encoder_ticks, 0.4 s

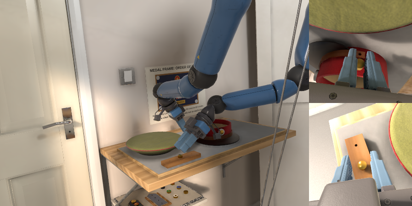R joints -48 8 74 39 -42 -51, 372 249 69, 12 77 -63, 98 -17 -2, 34. L joints -4 27 57 27 -91 -105, 555 82 71, -14 -45 -88, 95 -30 0, 16. Torso joints 832. Base. Camera -357 777 383, 85 -50 -15, -52 -85 -9
1502,2135,2892,2487,1565,1464,34,2004,2352,2700,2356,1012,858,16,832,0,0,2048

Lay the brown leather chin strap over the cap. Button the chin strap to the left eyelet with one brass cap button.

1506,2153,2858,2535,1561,1390,34,2004,2352,2699,2357,1012,858,0,832,0,0,2048
